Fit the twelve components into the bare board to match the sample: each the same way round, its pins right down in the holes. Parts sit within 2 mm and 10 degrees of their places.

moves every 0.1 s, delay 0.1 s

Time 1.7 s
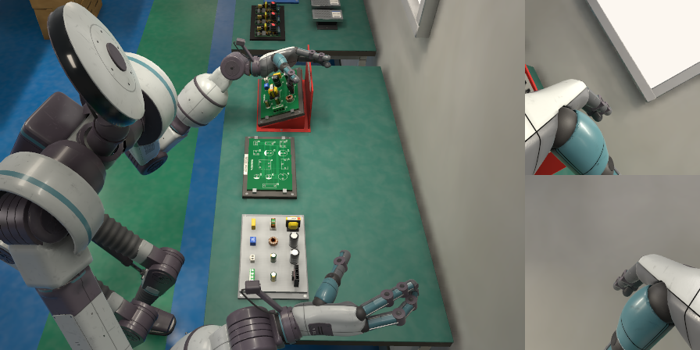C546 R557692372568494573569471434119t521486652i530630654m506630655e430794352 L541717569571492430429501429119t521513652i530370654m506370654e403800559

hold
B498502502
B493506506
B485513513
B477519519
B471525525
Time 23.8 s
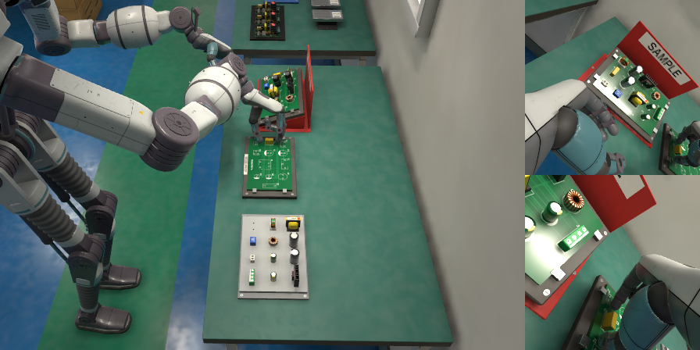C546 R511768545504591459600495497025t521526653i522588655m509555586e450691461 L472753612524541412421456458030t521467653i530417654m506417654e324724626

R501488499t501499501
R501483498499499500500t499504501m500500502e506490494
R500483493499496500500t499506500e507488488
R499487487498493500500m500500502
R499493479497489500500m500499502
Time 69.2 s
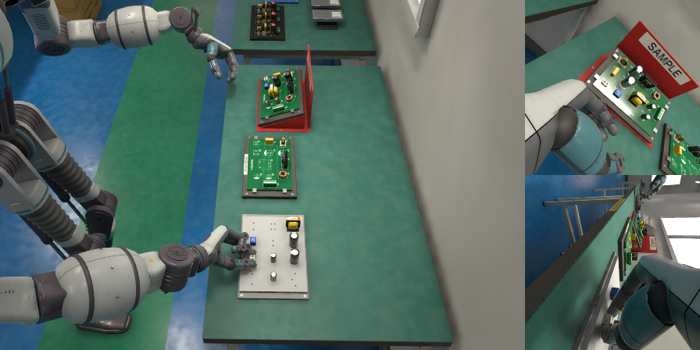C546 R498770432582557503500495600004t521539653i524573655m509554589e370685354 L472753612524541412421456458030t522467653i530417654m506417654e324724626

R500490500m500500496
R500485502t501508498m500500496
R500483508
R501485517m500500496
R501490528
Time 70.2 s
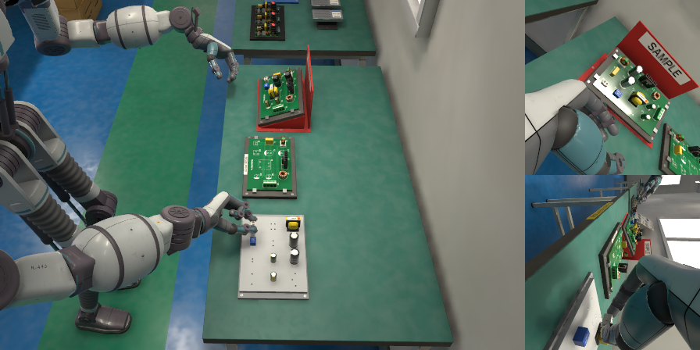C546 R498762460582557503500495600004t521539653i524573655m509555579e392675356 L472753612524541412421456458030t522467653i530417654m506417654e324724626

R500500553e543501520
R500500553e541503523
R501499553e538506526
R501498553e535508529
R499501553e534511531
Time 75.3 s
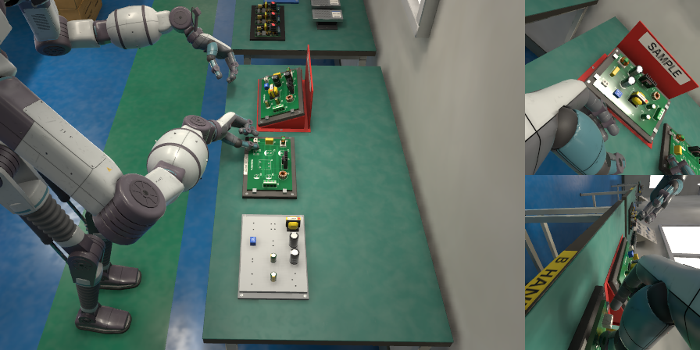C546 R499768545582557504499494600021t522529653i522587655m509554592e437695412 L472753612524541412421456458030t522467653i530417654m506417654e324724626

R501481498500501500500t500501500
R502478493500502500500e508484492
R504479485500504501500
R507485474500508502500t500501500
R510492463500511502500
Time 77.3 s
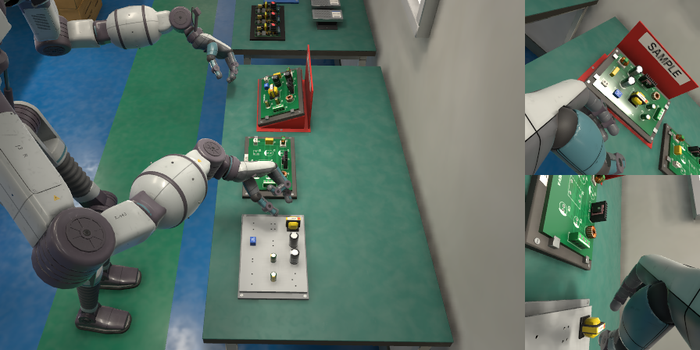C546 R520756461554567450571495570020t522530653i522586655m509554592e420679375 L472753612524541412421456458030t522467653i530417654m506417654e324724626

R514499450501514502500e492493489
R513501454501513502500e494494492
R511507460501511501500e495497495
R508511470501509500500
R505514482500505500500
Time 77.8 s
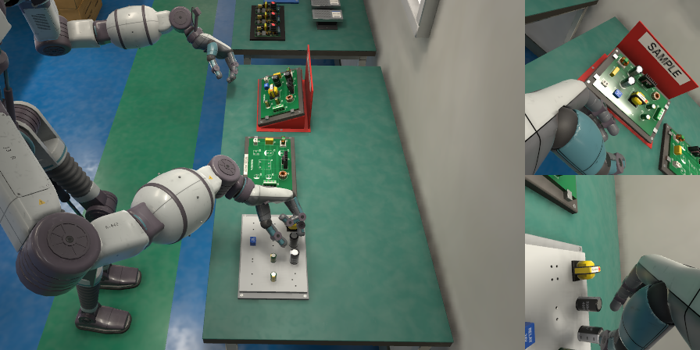C546 R525758437540570441585496552020t522530653i522586655m509554592e416677371 L472753612524541412421456458030t522467653i530417654m506417654e324724626

R502515492500502500500
R501513497500501500500
R500509499
R500506501
hold
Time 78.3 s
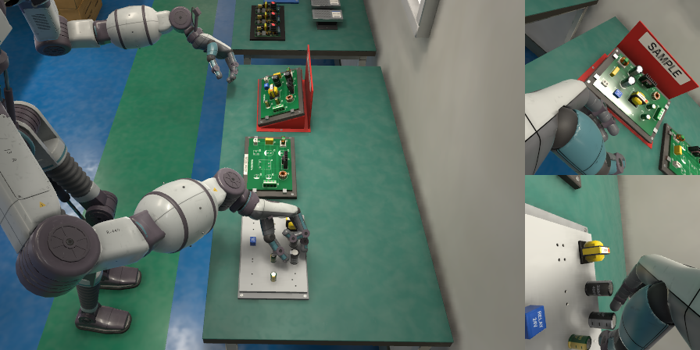C546 R526765433538570440587496549020t522530653i522586655m509554592e416680372 L472753612524541412421456458030t522467653i530417654m506417654e324724626

hold
hold
Rt500503500i501495500
Rt500505500i501494500
Ri501494500
Rt500504500i501494500
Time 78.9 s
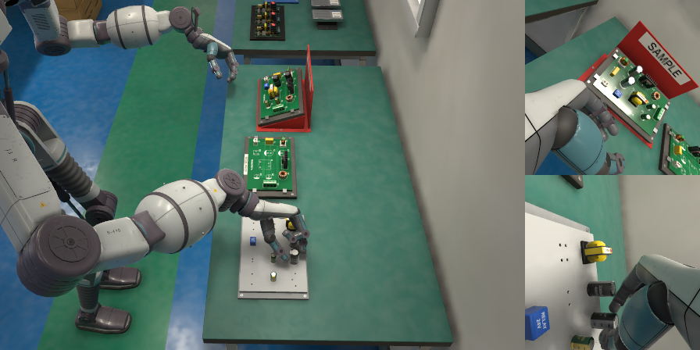C546 R526765434538570440587496549013t522534653i523581655m509554592e416680372 L472753612524541412421456458030t522467653i530417654m506417654e324724626

Rt499504500i500494500
Ri500494500
Rt500501499i500497499
Rt501505499i501495498m500500499
Rt501508498i501492497m500499496
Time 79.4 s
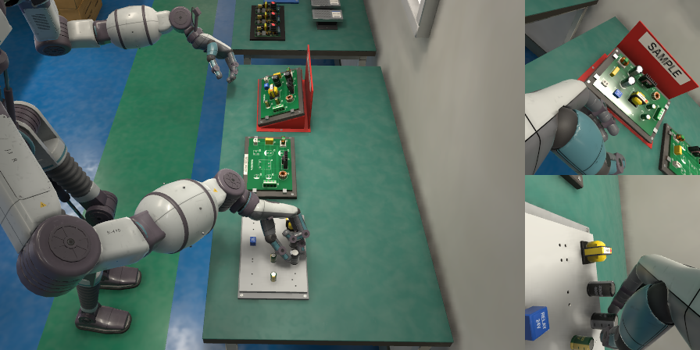C546 R526765434538570440587496549010t521535653i523577655m509554592e416680372 L472753612524541412421456458030t522467653i530417654m506417654e324724626

hold
R500497499t501509498i501492498m500500496
R500492500m500500496
R500485500m500500496
R500478501m500500496e502488494
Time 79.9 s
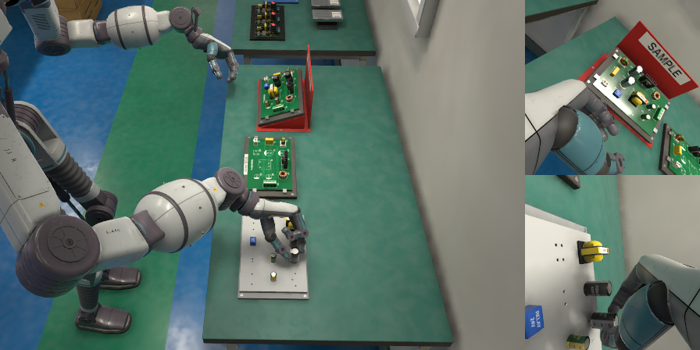C546 R526762433538570440587496550009t522536653i524576655m509554586e416678371 L472753612524541412421456458030t522467653i530417654m506417654e324724626

R500474505
R500474513m500500496
R498480525
R498486536e517504516
R498493545m500501498e522509524
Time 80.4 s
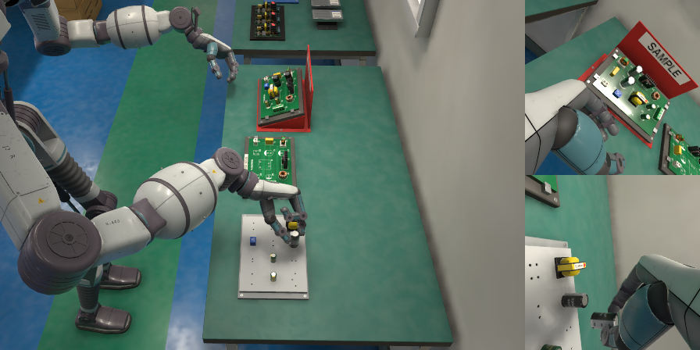C546 R526750443538570440587496550009t522536653i524576655m509554581e420676373 L471753612524541412421456458030t522467653i530417654m506417654e324724626

R499497550e523513530
R498500553e523515534
R498500554m500501499e523515536
R497501554e522515537
R497500553e521514538
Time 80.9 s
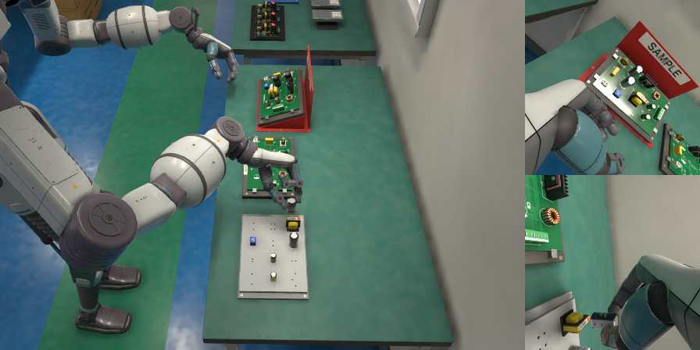C546 R525750470538570440587496549009t522536653i524576655m509555579e432683390 L472753612524541412421456458030t522467653i530417654m506417654e324724626

R498499553e520513540
R498500553e519513542
R498501554e518512543
R497500554e516511544
R498499553e515509545
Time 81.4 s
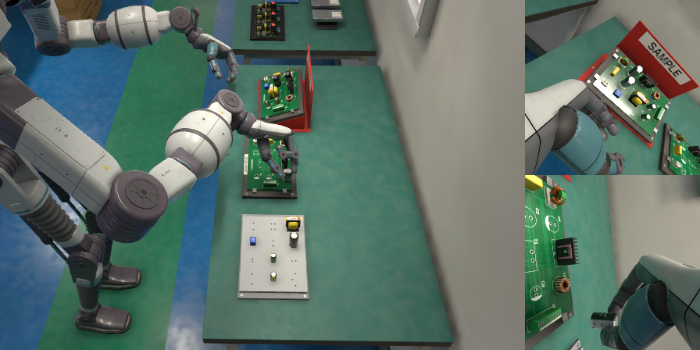C546 R524750498537570440587496549009t522536653i524576655m509556579e441689413 L472753612524541412421456458030t522467653i530417654m506417654e324724626

R497500553e513508546
R497501553e511508547
R498500553e509507547
R498500548e507505544
R498501540e505504537
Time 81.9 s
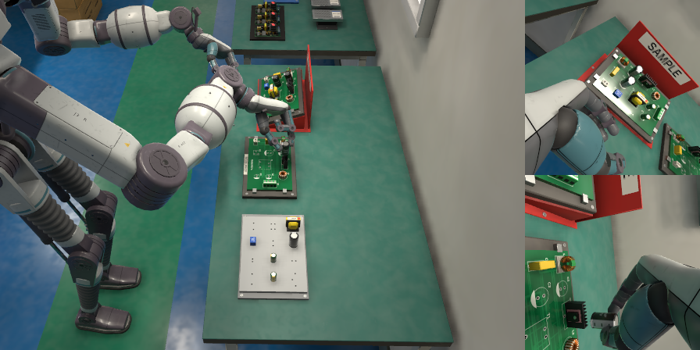C546 R522750526537570439587496549009t522536653i524576655m509556579e447693437 L472753612524541412421456458030t522467653i530417654m506417654e324724626

R498506529e502504527
R499513517
R500517508
R500519502
R499519500
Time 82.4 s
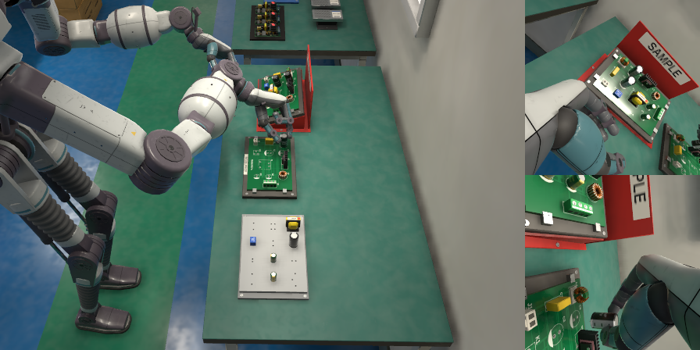C546 R522757534537570439587496549009t522536653i524576655m509556579e446696447 L472753612524541412421456458030t522467653i530417654m506417654e324724626

R499514500
R500509500
R500505500
R500503501
hold
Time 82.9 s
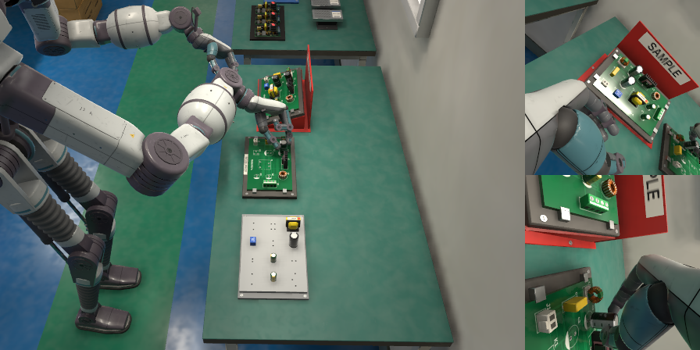C546 R522762535538570439587496549009t522536653i524576655m509556579e445698447 L472753612524541412421456458030t522467653i530417654m506417654e324724626

hold
hold
R500501499500499500500
R500501499500498500500
R500501499500498500500
R500501500
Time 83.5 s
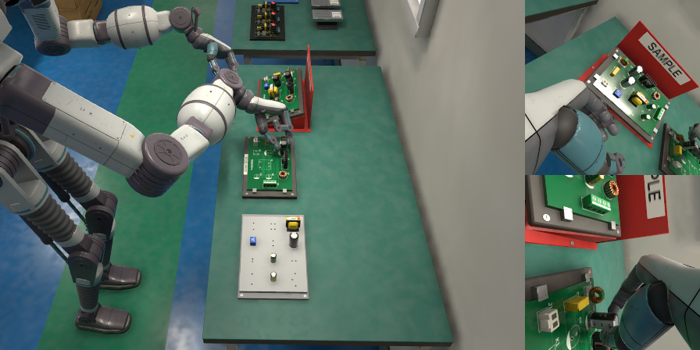C546 R522762534539570440586496551009t522536653i524576655m509556579e445698446 L472753612524541412421456458030t522467653i530417654m506417654e324724626

R500502500
R500503500
R500503500
R500503500
R500502500
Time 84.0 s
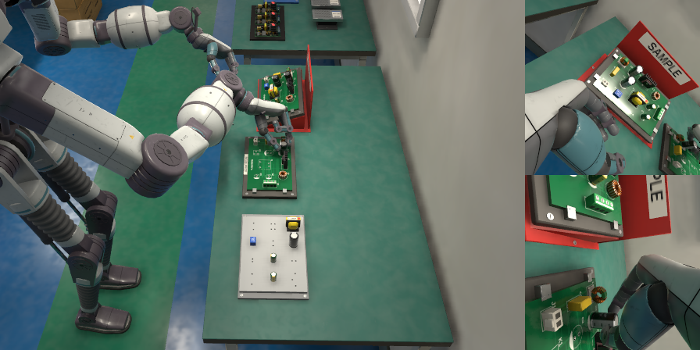C546 R522763534539570440586496551009t522536653i524576655m509556579e444699447 L472753612524541412421456458030t522467653i530417654m506417654e324724626

R500502500
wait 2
Rt501506499i501494499
Rt500502500i500498500
Rt500499500i500501500
hold
Rt500499500
Ri500501500
Rt501497500i500503500
Rt501493500i499509500m500499503
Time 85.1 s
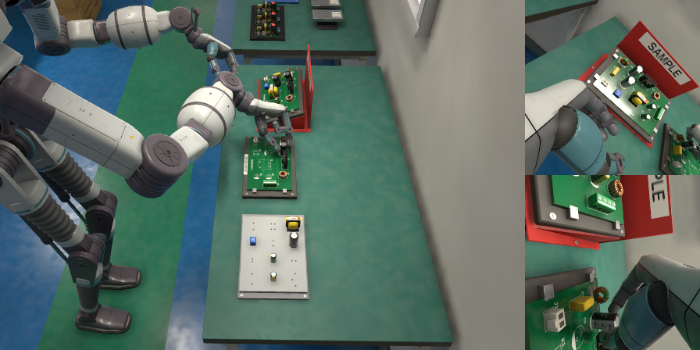C546 R522764534539570440586496551012t521534653i523578655m509556579e444699447 L472753612524541412421456458030t522467653i530417654m506417654e324724626

Rt500494500i499507500m500500505
Rt500497500m500500507
Rt500501500m500500508
Rm499500507
R500499500m499500503
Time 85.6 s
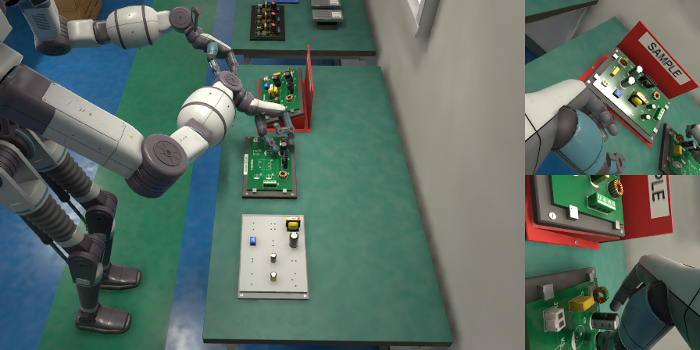C546 R522764534539570440586496551021t522529653i523586655m509555587e444699447 L472753612524541412421456458030t522467653i530417654m506417654e324724626

R500495500m500500503e503495499
R500490500e505494497
R499484498e504493495
R498483493500501500500m500500502e503495491
R497483483500503500500e501495485
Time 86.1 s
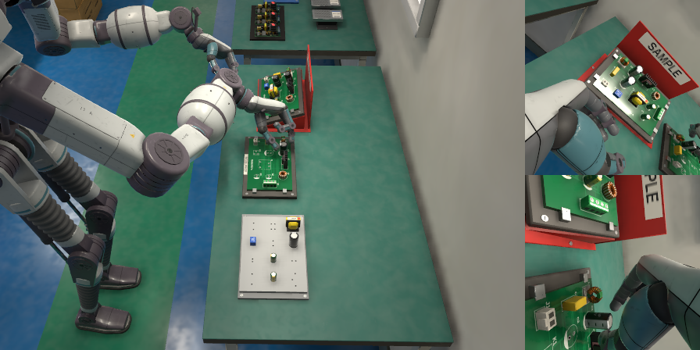C546 R522759534539570440586496552020t522530653i523586655m509555591e446696444 L472753612524541412421456458030t522467653i530417654m506417654e324724626

R493492473500505500500e498499479
R491496461500508500500e494501472
R489498453500509500500e491502467
R488500449499510500500e489502465
R487501447499510500500e488502465
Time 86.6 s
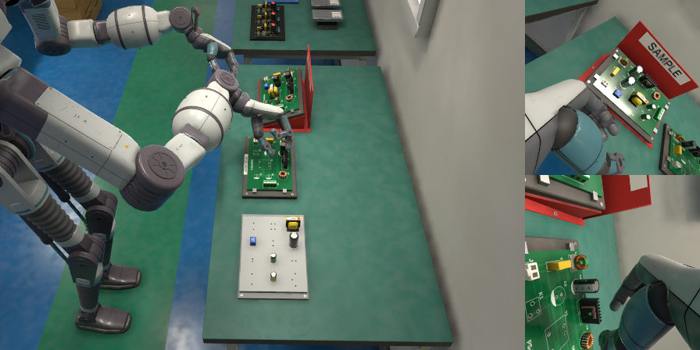C546 R517755515532570437591495541020t522530653i523586655m509555593e442697429 L472753612524541412421456458030t522467653i530417654m506417654e324724626

R487501447499510500500e487501465
R487501447500510500500e486500465
R488500448500510500500e485499466
R488500447499511500500e484498467
R487501447499511500500e484497468
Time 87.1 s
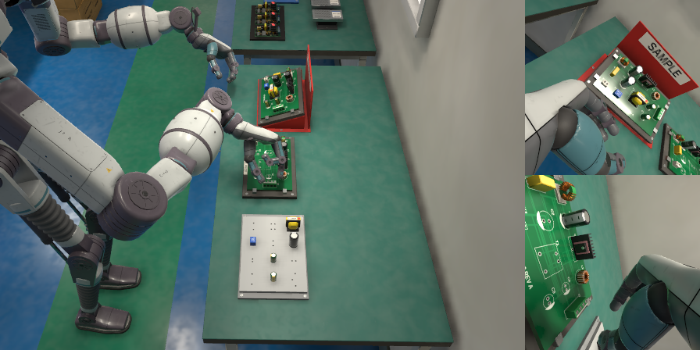C546 R510755488521571432597494525020t522530653i523586655m509555593e435696409 L472753612524541412421456458030t522467653i530417654m506417654e324724626

R487502448499510501500e483497468
R487504448499510501500e481497468
R488507448500510500500e480497470
R488514452499509500500e480499474
R490520458499508500500e482502481
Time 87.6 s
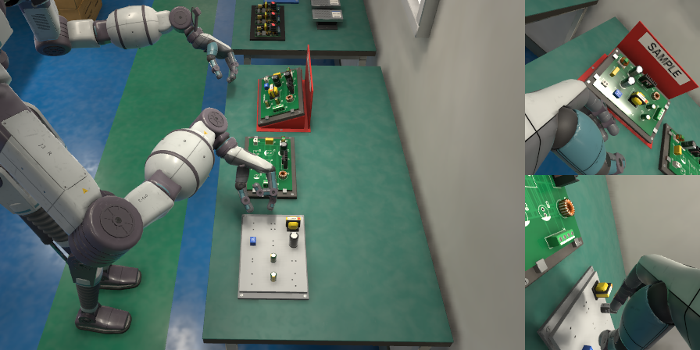C546 R503758460509571430600495507020t522530653i523586655m509555593e424695393 L472753612524541412421456458030t522467653i530417654m506417654e324724626

R493523470499506500500e486504489
R496522481500504500500e491505495
R498518492
R499513498
R500507501
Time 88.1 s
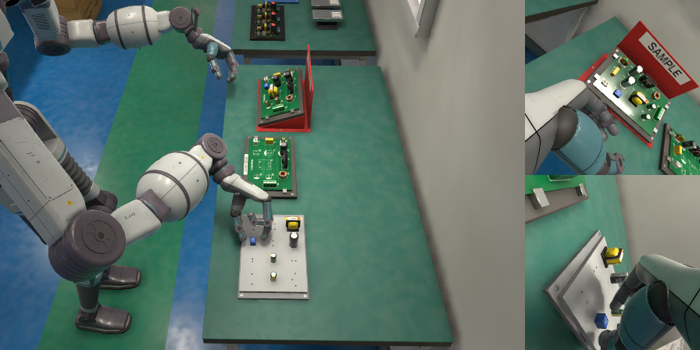C546 R500768448503570429600495499020t522530653i523586655m509555593e420697390 L472753612524541412421456458030t522467653i530417654m506417654e324724626

R500504500
hold
hold
hold
Rt499502500i500497500
Rt500505500i501493500
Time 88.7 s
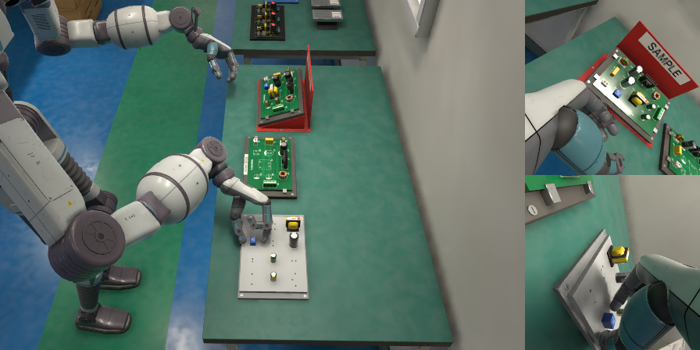C546 R500770448503570429600495500020t522530653i523586655m509555593e419698390 L472753612524541412421456458030t522467653i530417654m506417654e324724626

hold
Rt500501500i501493500
Ri501494500
Ri501494500
Ri500494500
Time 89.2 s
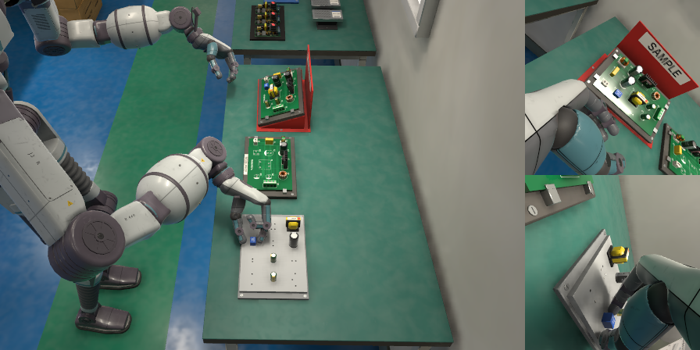C546 R500770448503570429600495500014t521531654i524575655m509555593e419698390 L472753612524541412421456458030t522467653i530417654m506417654e324724626

Ri500494500
Ri500494500
Rt501506499i501496499
Rt501510498i501494497m500500497
Rt501512498i501493497m500499496
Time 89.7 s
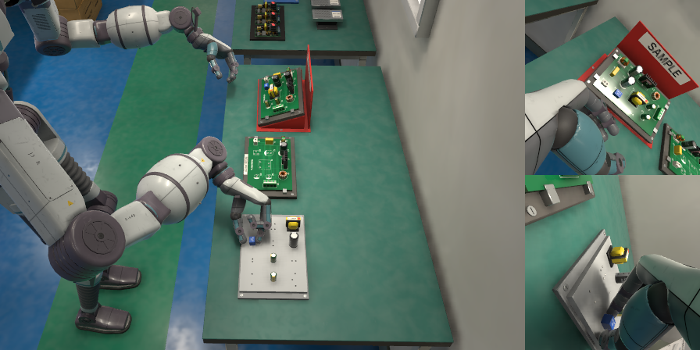C546 R500769448503570429600495499012t521531654i524571655m509555592e419698390 L472753612524541412421456458030t522467653i530417654m506417654e324724626

Ri501493497
Rt500507499i501492498m500500496
R500499500m500500496
R500495500m500500496
R500491500m500500496
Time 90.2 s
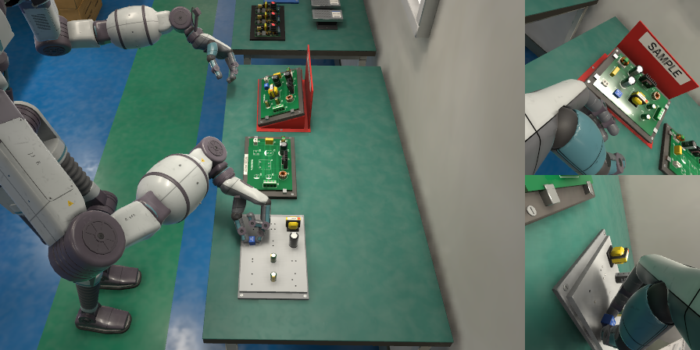C546 R500769448503570429600495500004t521537653i524570655m509554586e420697390 L472753612524541412421456458030t522467653i530417654m506417654e324724626

R500485502m500500496
R500481505
R500482513m500500496e509496506
R500488523e513501515
R501494536e516507526
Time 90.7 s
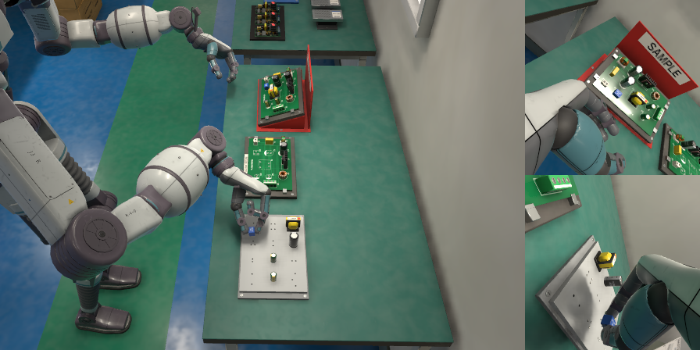C546 R500761453504570429600495500004t521537653i524569655m509554580e422696392 L472753611524541412421456458030t522467653i530417654m506417654e324724626

R501498546t502506498m500502499e517512536
R501499551e518513542
R500500552e517513544
R500501552e516512545
R501500553e515510546
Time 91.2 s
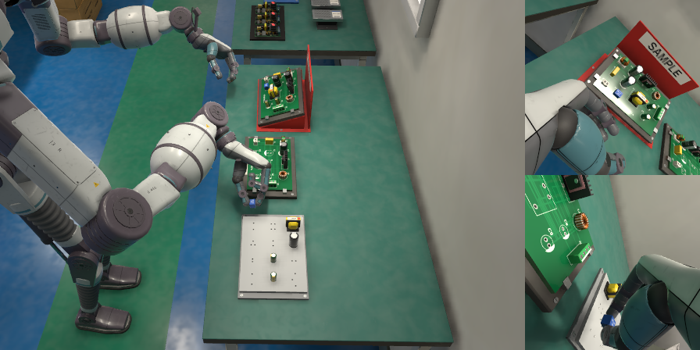C546 R500761479503570429600495499005t521537653i524569655m509556579e431702413 L472753612524541412421456458030t522467653i530417654m506417654e324724626

R501500553e514509547
R501500553e512508548
R501500553e510506548
R500500553e509504549
R500501552e507503549
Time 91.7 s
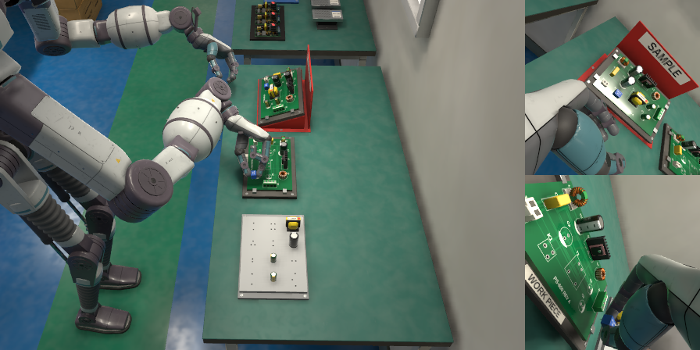C546 R500761507503570429600495499005t521537653i524569655m509556579e437706438 L472753612524541412421456458030t522467653i530417654m506417654e324724626

R500501552e505502550
R501500550e503501548
R501503546e501500545
R500508536
R500509526
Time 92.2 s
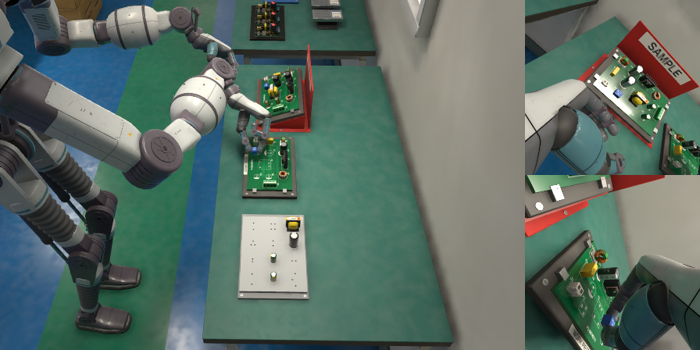C546 R501762531503570428600495499005t521537653i524569655m509556579e438706463 L472753612524541412421456458030t522467653i530417654m506417654e324724626

R500510514
R500509505
R500507501
hold
hold
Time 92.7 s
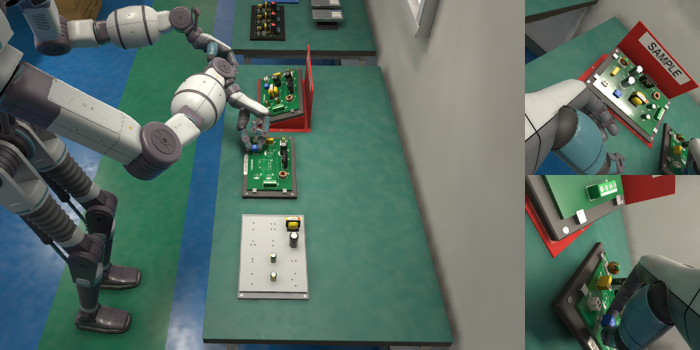C546 R501766535503570429600495500005t521537653i524569655m509556579e437708467 L472753612524541412421456458030t522467653i530417654m506417654e324724626

hold
R501501500
R501501499500499501500
R501501499
hold
R501501500500500501500
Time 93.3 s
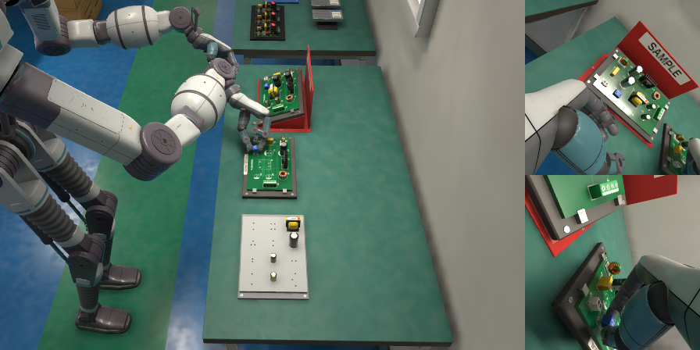C546 R501767535503570429600496500005t521537653i524569655m509556579e437707467 L472753612524541412421456458030t522467653i530417654m506417654e324724626

R502501500
hold
R501501500
R500502500
R500503500
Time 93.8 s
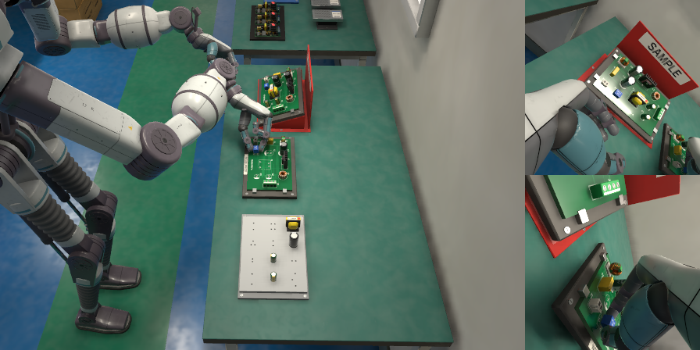C546 R502767535503570429600497500005t521537653i524569655m509556579e437707467 L472753612524541412421456458030t522467653i530417654m506417654e324724626

hold
R500502500
R500502500
R500502500
Rt503506499
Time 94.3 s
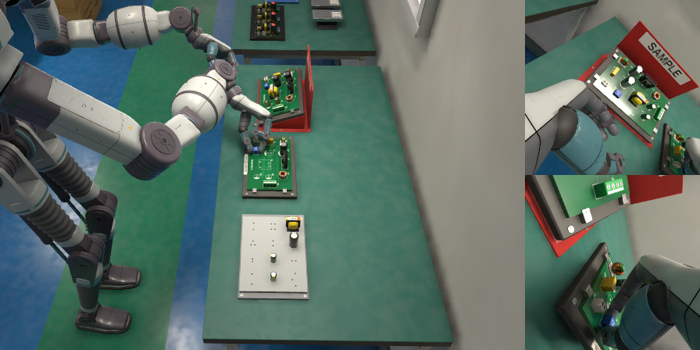C546 R502768535503570429600497500005t521537652i524569655m509556579e437708468 L472753612524541412421456458030t522467653i530417654m506417654e324724626

hold
hold
Rt501503500i500496499
Rt499500500i500501500
hold
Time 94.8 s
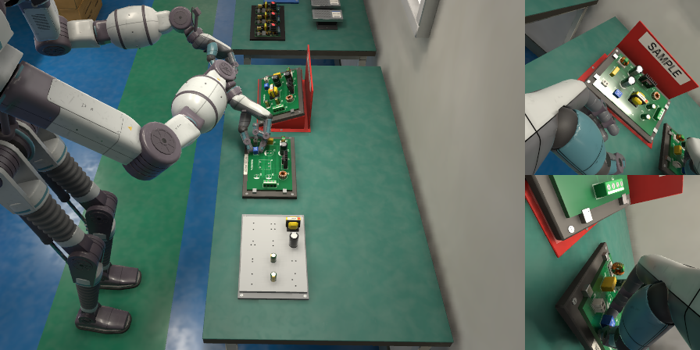C546 R501768535503570429600496500006t521536653i524569655m509556579e437708468 L472753612524541412421456458030t522467653i530417654m506417654e324724626

Rt500500499i500501500
Rt500499500i500501500
Ri500502500
Rt500495500i499506500m500500501
Rt500491500i498515499m500501504
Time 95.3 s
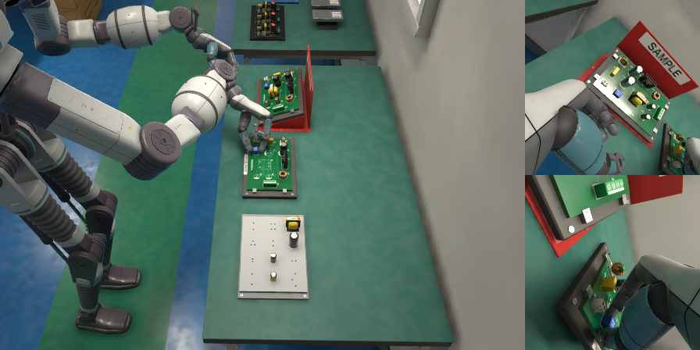C546 R501768535503570429600496500010t521534653i524572655m509556579e437708468 L472753612524541412421456458030t522467653i530417654m506417654e324724626

Ri498519499m500498508
Rt500495501i498513500m500496507
Rt500500501i499504501m500498508
Rt501502500i500498501m500500506
Rt501503500
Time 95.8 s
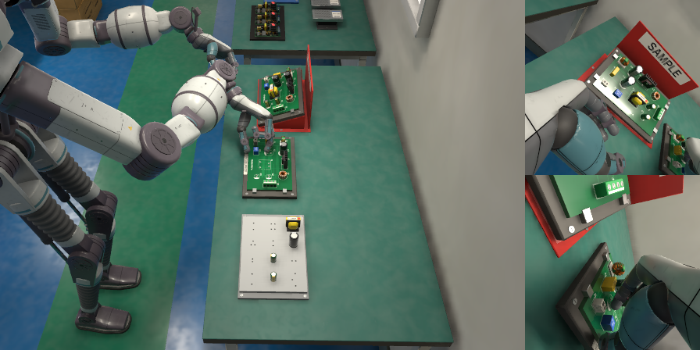C546 R502769535503570429600497500023t521527654i522588655m509554590e437708468 L472753612524541412421456458030t522467653i530417654m506417654e324724626

Rt500503500
R500497500t500502500m499500502
R500492500
R500486499
R500481497e508492493
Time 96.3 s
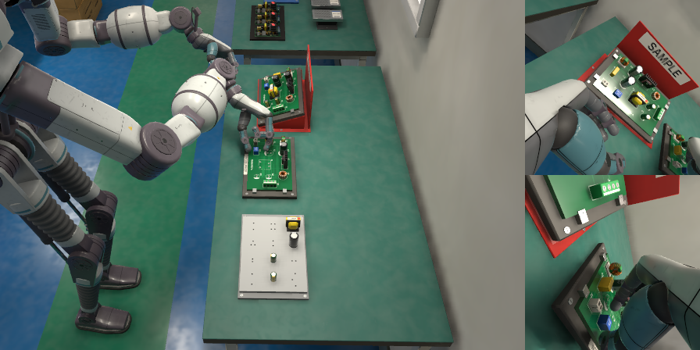C546 R501765535503570429600496501020t521530653i522586655m508554593e437707467 L472753612524541412421456458030t522467653i530417654m506417654e324724626

R503479491499499500500
R506481482499498500500
R508489469498498501500
R511495458497497500500
R513500451497496500500e503494455
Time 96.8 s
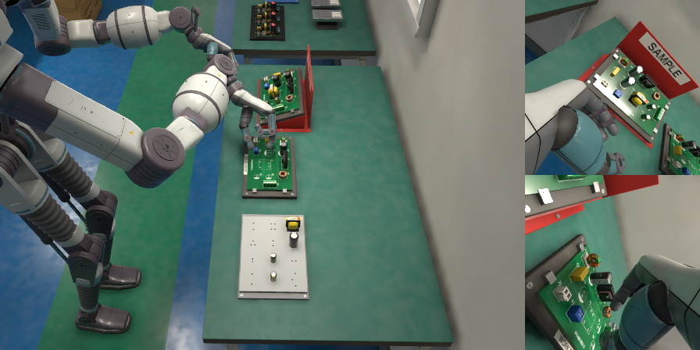C546 R505758523506568427600496505020t521530653i522586655m508554593e441704453 L472753612524541412421456458030t522467653i530417654m506417654e324724626

R514501448497496500500e502492452
R515500448497496500500e500491453
R515501448497496500500e498490453
R514501448497496500500e496489454
R514501447497496500500e494489455
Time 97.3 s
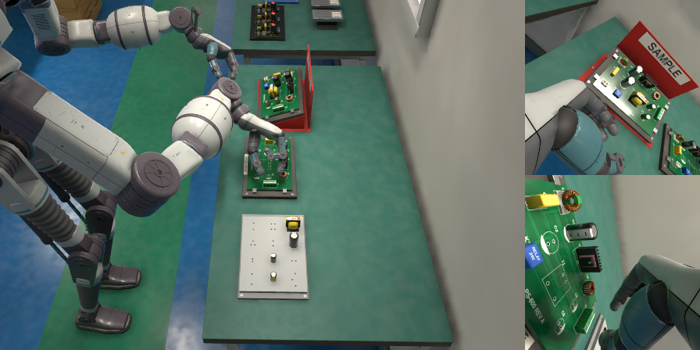C546 R513758495512564424599497513020t521530653i522586655m508554593e441699428 L472753612524541412421456458030t522467653i530417654m506417654e324724626

R514500447497496499500e493488456
R515500447497496499500e492486457
R515501448498496499500e491486458
R515501448498496499500e490485460
R513503449497496500500e488486462
